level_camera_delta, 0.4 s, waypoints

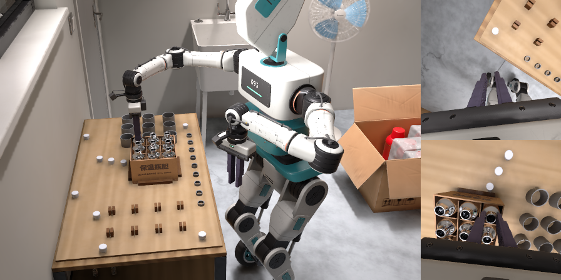R -306 996 1699, 1 100 0, -13 0 99, 27. L 84 938 1291, 0 100 0, -75 0 67, 20. Base. Camera 1145, 0 51 86, 100 0 0

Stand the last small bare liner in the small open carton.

R500500500500500500517 L500500500 B500500500
